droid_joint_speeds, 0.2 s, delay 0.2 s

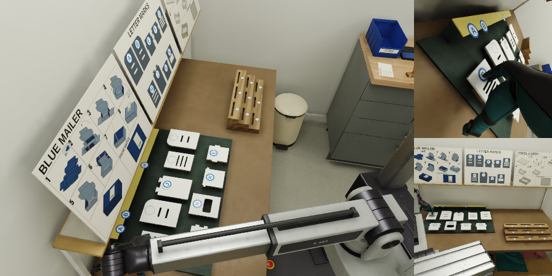R joints -1 90 313 -30 -112 92, 776 -75 50, -27 13 -95, -25 -97 -7, 93, tips 15 -10 122, 23 104 119, 6 106 122, -8 32 78, -18 32 70. Torso joints 546. Base. Camera 676 371 1139, -14 -65 -75, -98 19 3

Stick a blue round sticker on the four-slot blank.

[-0.02, 0.08, -0.183, 0.03, 0.63, 0.39, 0.00, 0.000, 0.000, 0.000, 0.000, 0.000, 0.000, 0.000, 0.000, 0.000, 0.000, 0.000, 0.000, 0.000, 0.000, 0.000, 0.000, 0.000, 0.000, 0.00]
